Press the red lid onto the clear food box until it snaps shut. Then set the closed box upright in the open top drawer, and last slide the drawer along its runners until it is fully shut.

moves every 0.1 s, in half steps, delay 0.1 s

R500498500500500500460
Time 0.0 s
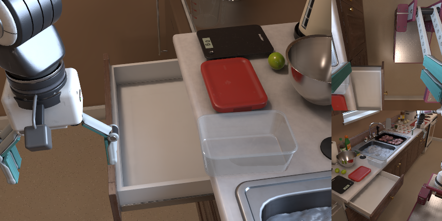C542 R461608345500600499401500488120e389528391

R507502521500512500460
R521508555499530502460
R531512580500546503460
R536516593500552503460
R538518594500554503460
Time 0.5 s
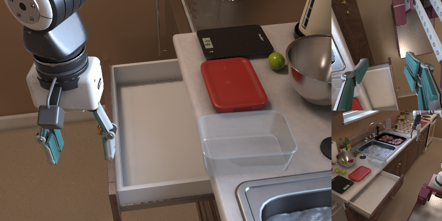C542 R466610358499600500401499513066e390528394

R538518597502556501500
R540516598502558501500
R538516597502558501500
R538516597502556501500
R537516598503556502500
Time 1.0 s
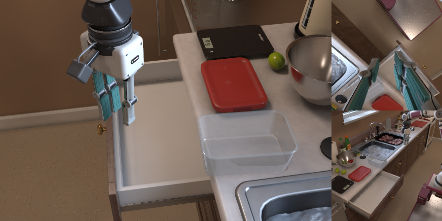C542 R477616385497600501421497562029e397529402

R538518597503556502500
R538516594503556500500e530516526
R537518595503558500500e530516529
R537518598503558500500e533520536
R538516597503556500500e533522539
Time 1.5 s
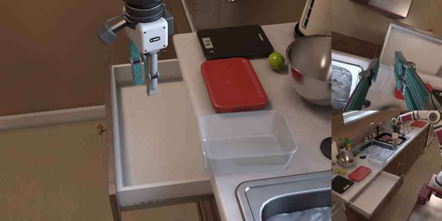C542 R488621412498600505464495593029e406534410

R538516597503556500500
R536518593503556500500
R537520595503556500500
R539524595503558500500
R536528593501556498500
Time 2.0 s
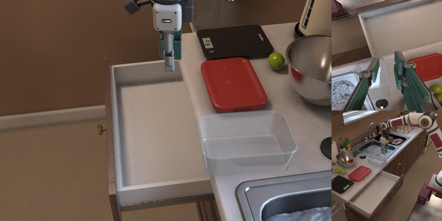C542 R500627438501600507517493598029e415541423

R535534591501556498500
R536540590502556497500
R535544584502556497500
R534548583502556497500
R531552580502556497500
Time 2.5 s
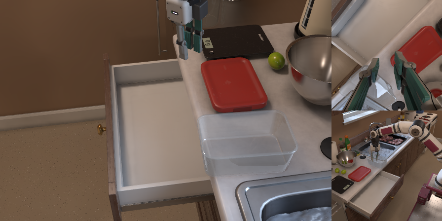C542 R510639463506600507565491576029e424553439

R530556578502556497500
R530560575501556498500
R528564574501556498500
R528562571501554496500
R526554564501550496500
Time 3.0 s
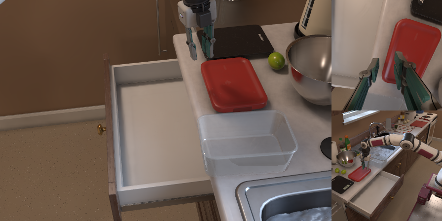C542 R519656485510599503594490532029e431574455

R518536542501534498500
R506514518501514498500
hold
R498494499
hold
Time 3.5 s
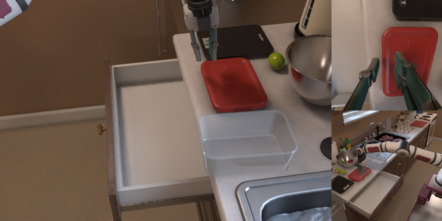C542 R523663493512599501598488512029e434588461

hold
hold
hold
R498492496
hold
R498494496
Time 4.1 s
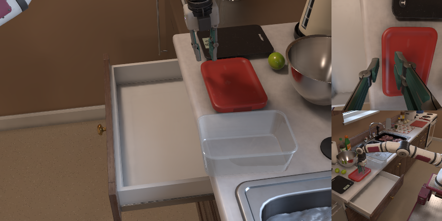C542 R523662492512599502598488513029e434588461

hold
hold
R497524500
R499552502
R499560502
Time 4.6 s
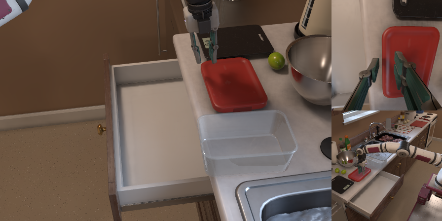C542 R523666492512599501598488513029e435588461

R498548499
R498534499
R498522499
R498510499
hold
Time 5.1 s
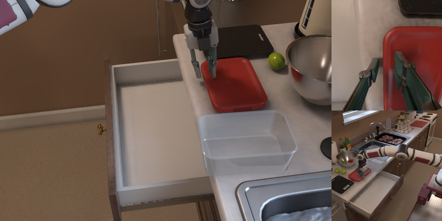C542 R523677493512599501598488513029e436594462

hold
R498496499500500500472
hold
hold
hold
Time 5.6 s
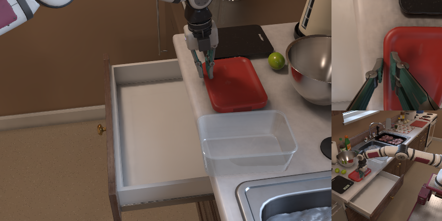C542 R523678492512599501598488513012e436595462

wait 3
R497496500
hold
R497496500
hold
hold
R497460495
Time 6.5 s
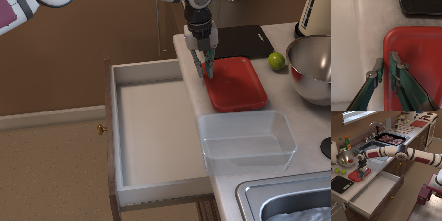C542 R523678493512599501598488513011e436595462

R495424491
R497416485500490500500
R497430478499478502500
R502436466500462503500
R502438456499450504500
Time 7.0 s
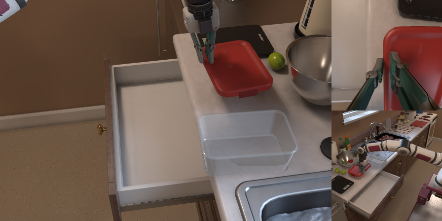C542 R522661489511599503596489524011e434585459

R505444445498448503500
R506446441498446503500
R503452436498444503500
R503460431498444503500
R505470430498444503500
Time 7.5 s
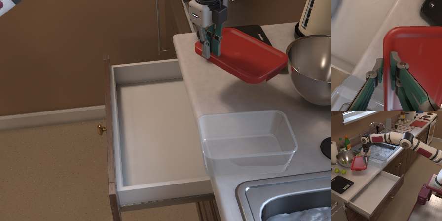C542 R524647473505600505572493569011e436576448

R506478428496444502500
R505482433496446502500
R507486434496444502500
R510492436497444500500
R509492441496446499500
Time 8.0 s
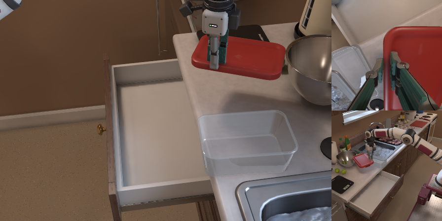C542 R526643455501600503527497596011e439573437

R507490449496450499500
R505490461496458499500
R504494475497476500500
hold
hold
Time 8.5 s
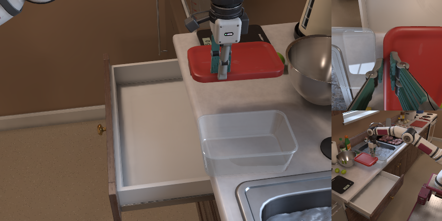C542 R528642444500600500492500600011e441574431

R497496500501500498500
hold
hold
R498502460501500498500
R498508422505500497500
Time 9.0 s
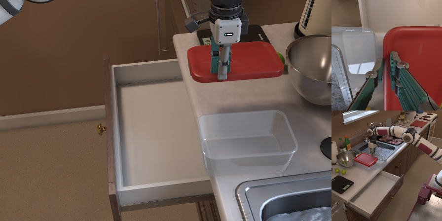C542 R528642444500600500492500600011e441574431

R499508402507502495500
R497508403507502495500
R499508402507500495500
R498510399507500495500
R497512401505500497500
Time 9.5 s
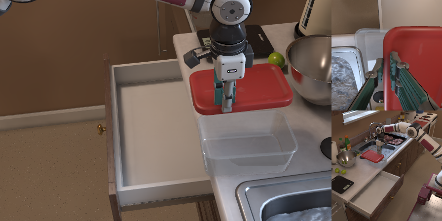C542 R527646418504600506492494600011e440566418

R498516406502500497500
R499530430502502497500
R498544458
R498544480
R499530494
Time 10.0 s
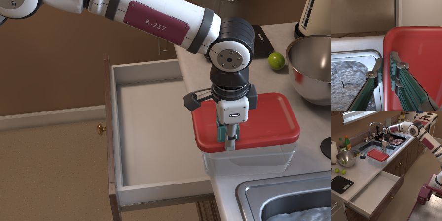C542 R527655399506599509493492599011e441567406

R510514500
R522502502499498502500
R520500501499498507500
R510506500503500512500
R502510494517502511500
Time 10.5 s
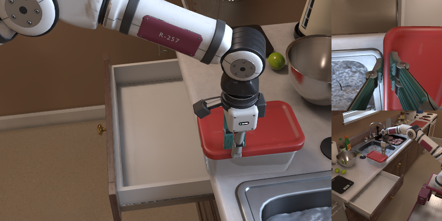C542 R531659399502600508492492599011e445575406

R498510493529500505500
R497506500523500500500
R497500513
R496496518
R496496515497500500500
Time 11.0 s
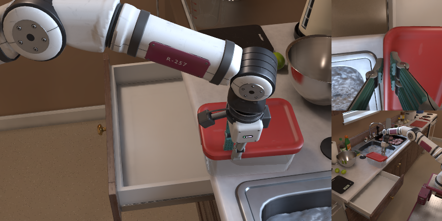C542 R531661400499597522493478597011e448582399

R497500513484500500500
R497502510473500499500
R498500506480500497500
hold
hold
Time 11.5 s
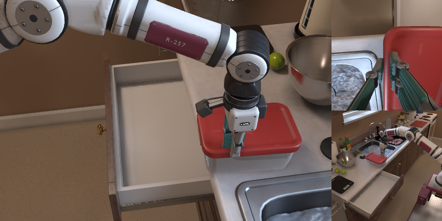C542 R531662403500600508493492599011e447579407

hold
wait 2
R497498500
R496498502
hold
hold
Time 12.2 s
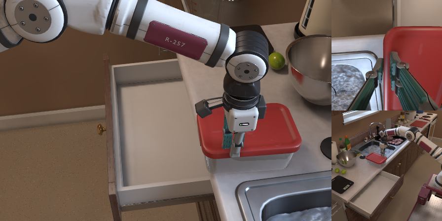C542 R531662403500600508494492599011e447579407

R498496499499498502500
hold
R497498500500500500510
R497496500501500498509
hold
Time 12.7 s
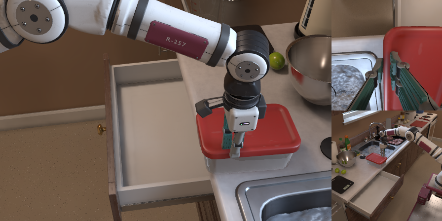C542 R531662403499600508493492599019e447580408

R498498499
R498492499496502499500
R498478499486502499500
R506472518486500499508
R521480550493500499500
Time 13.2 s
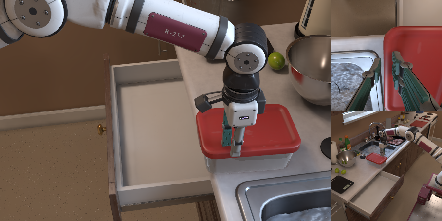C542 R531660404500600502494498600021e446578410

R533496575
R535508584
R524514563
R509514530
R500512503
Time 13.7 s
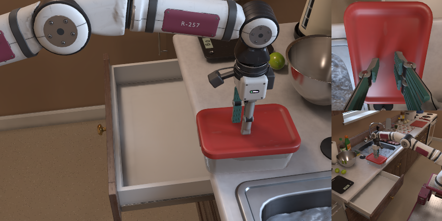C542 R539661421500600500494500600029e451593418

R498512499
R498512499
R498516499
R498522499
R497526500
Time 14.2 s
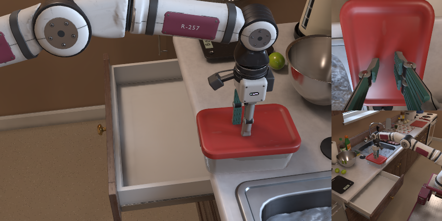C542 R539662421500600500494500600029e452594418

R497530500
R497534500
hold
R497534500
R497526500
R498510499
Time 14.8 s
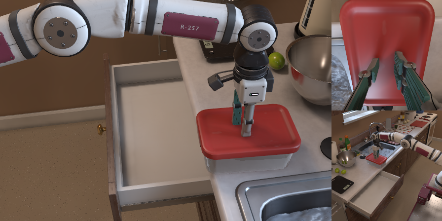C542 R539663421501600500494500600029e452594418

R498494499
R498478499
R496468482503500500500
R490474449507500501500
R487488423512500502500
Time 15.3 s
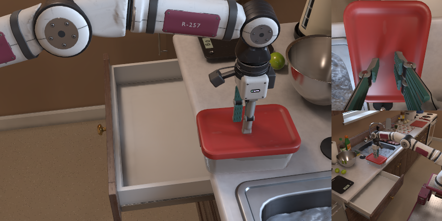C542 R539659420500600501494499600029e452593417

R488496419513500500500
R488500437508500499500
R492498471
hold
hold
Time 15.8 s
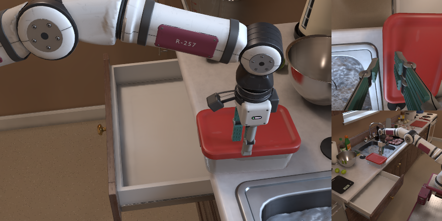C542 R536659403500600509493491599029e450587406

R498496499
R500502500
R502514501
R500522500
R500520500
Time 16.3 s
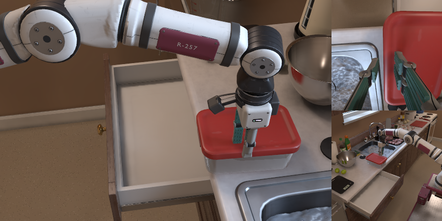C542 R537661403500600508494492599029e451588406

R498510499
hold
hold
R497502500500500500471
hold
hold
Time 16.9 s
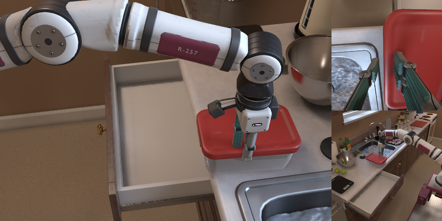C542 R537663404500600509493491599026e451590406

hold
hold
hold
R498494499
R498484499
R498462499
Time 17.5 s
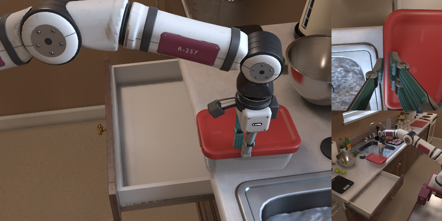C542 R537663404500600509493491599011e451589406

R498448499
R498458499
hold
hold
hold
hold
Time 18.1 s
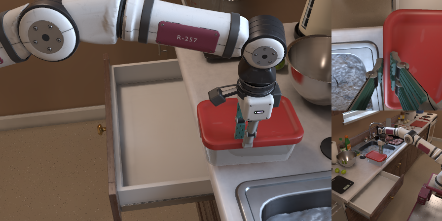C542 R537655403500600508494492599011e450588406

R476494517503510500500
R454494535503524500500
R437492550500532500500
R427494557500536500500e449408539
R422492563502538501500e445416541
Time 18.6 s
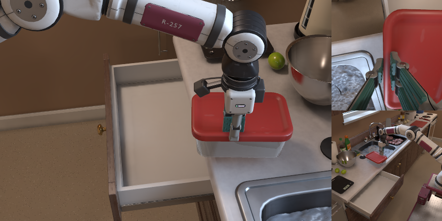C542 R529655410501600509509491599011e444573412

R421492565502540501500e447428545
R423494569502542501500e447440547
R424494570500540503500e449450549
R427494570500538503500e450458547
R427492572502540501500
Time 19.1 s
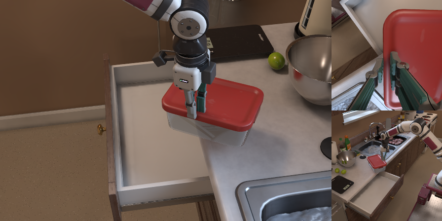C542 R509655428504600508545491589011e428554425

R432494573502540501500
R432494573500540500500
R433494575500540500500
R434494577503540500500
R438494578503540500500
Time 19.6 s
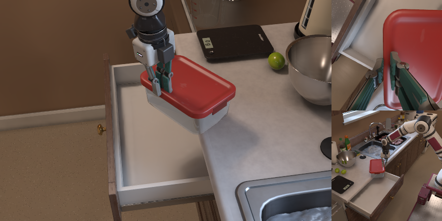C542 R490655449507600505576491564011e414545439

R438494578500540500500
R438494581500542500500
R442494579500540500500
R456500562500532500500
R467506548501524498500
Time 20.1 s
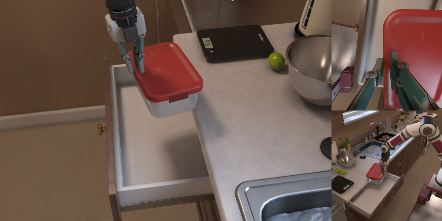C542 R474654471509600503595491531011e400542452

R475510539501520498500
R477514533500518500500
R485544522
R495576506501504498500
R498594499
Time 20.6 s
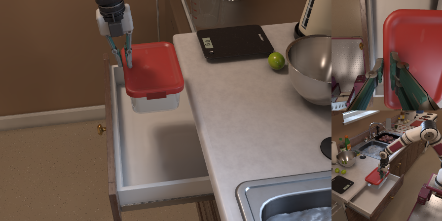C542 R467660482509600501599491513011e396545460

R498596496e545548523
R498594496e548548517
R500588497e545550518
R500578497e538548517
R498566499e533544513
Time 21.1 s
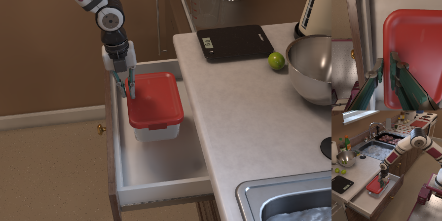C542 R467687482509600502599491513011e408558467

R497548500e524532509
R500528497e516522505
R498512499e508512503
R498502499e500504503
Re500500500
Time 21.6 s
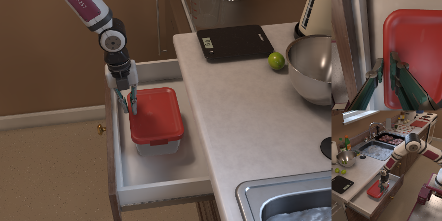C542 R468700482509600502599491513011e414566469

hold
hold
hold
hold
hold
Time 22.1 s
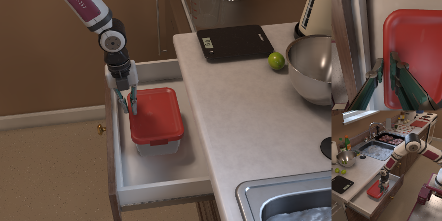C542 R467700482509600502599491513011e414566469

R500494497
hold
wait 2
R498496499498500499510
R498496499498500499509
hold
